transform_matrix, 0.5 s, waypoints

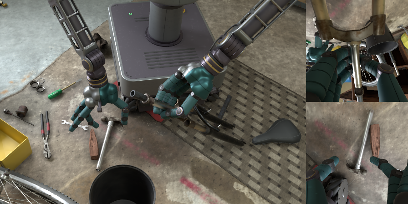R 417 -354 117, 21 11 -97, -12 -98 -14, 107, tips 0 -78 232, 37 164 207, 0 57 234, -37 164 206. L 611 -146 401, 17 -65 -74, 98 14 10, 0, tips 0 10 230, 37 -6 235, 0 -12 235, -37 -1 232. Camera 1372 -420 1402, -62 18 -76, 20 98 7
right matrix: 0.972 -0.118 0.205 0.417 -0.143 -0.983 0.114 -0.354 0.188 -0.140 -0.972 0.117; gripper: 0.107; thumb: 0.000 -0.078 0.232; index: 0.037 0.164 0.207; middle: 0.000 0.057 0.234; ring: -0.037 0.164 0.206
left matrix: -0.043 0.985 0.169 0.611 0.743 0.145 -0.654 -0.146 -0.668 0.098 -0.737 0.401; gripper: 0.000; thumb: 0.000 0.010 0.230; index: 0.037 -0.006 0.235; middle: 0.000 -0.012 0.235; ring: -0.037 -0.001 0.232

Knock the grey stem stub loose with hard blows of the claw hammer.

right matrix: 0.958 -0.221 0.182 0.402 -0.232 -0.972 0.039 -0.350 0.168 -0.080 -0.983 0.108; gripper: 0.067; thumb: 0.000 -0.057 0.232; index: 0.037 0.164 0.206; middle: 0.000 0.036 0.234
left matrix: -0.041 0.985 0.168 0.611 0.746 0.142 -0.650 -0.145 -0.664 0.099 -0.741 0.405; thumb: 0.000 -0.006 0.222; index: 0.037 0.002 0.231; middle: 0.000 0.000 0.230; ring: -0.037 0.005 0.229
